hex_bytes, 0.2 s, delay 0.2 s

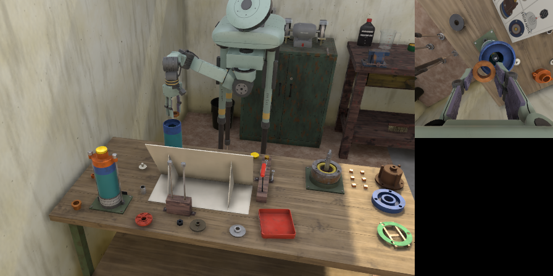R -168 853 1614, 1 100 1, -71 1 -71, 46. Base. Camera 1142, 0 53 85, 100 0 0

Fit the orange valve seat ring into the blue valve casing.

80D8218177FF7FF7E9A59800800800
